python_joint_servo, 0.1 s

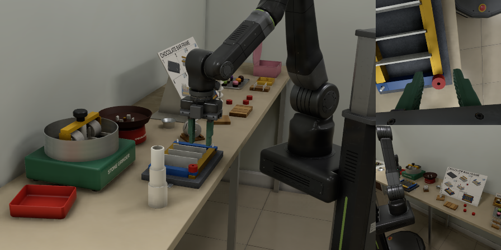R joints -92 28 97 0 55 152, 113 430 119, 0 0 -100, -87 -49 0, 41. Torso joints 408. Base. Camera -958 1313 639, 75 -58 -32, -61 -79 1
arm.servo_j([-1.597, 0.493, 1.687, 0.001, 0.956, 2.660])
arm.gripper.move(0.041)
torso.move(0.408)
base.move(0.000, 0.000, 0.000)

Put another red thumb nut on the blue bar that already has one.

arm.servo_j([-1.542, 0.383, 1.799, 0.001, 0.955, 2.492])
